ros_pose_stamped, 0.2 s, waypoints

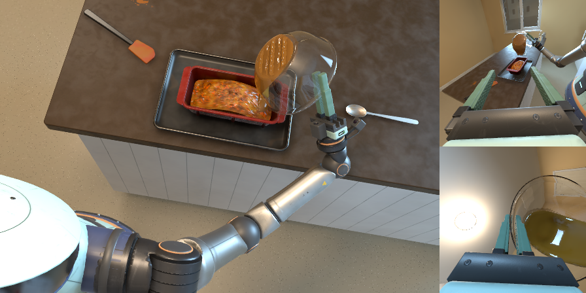R 509 -470 1189, 58 42 70, 50 50 -71, 10. L 348 201 1234, 44 -88 -16, -90 -44 -3, 80. Camera -8 -280 1995, 37 0 -93, 16 -99 6
right_pose: {position: {x: 0.5087, y: -0.4705, z: 1.1893}, orientation: {x: -0.333, y: 0.195, z: -0.370, w: 0.845}}
right_gripper: {position: 0.0104}
left_pose: {position: {x: 0.3477, y: 0.2009, z: 1.2342}, orientation: {x: 0.641, y: -0.414, z: 0.555, w: 0.332}}
left_gripper: {position: 0.0800}

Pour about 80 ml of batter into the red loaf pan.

right_pose: {position: {x: 0.5078, y: -0.4864, z: 1.1816}, orientation: {x: -0.275, y: 0.213, z: -0.359, w: 0.866}}
right_gripper: {position: 0.0000}
left_pose: {position: {x: 0.3469, y: 0.2015, z: 1.2344}, orientation: {x: 0.640, y: -0.414, z: 0.555, w: 0.332}}
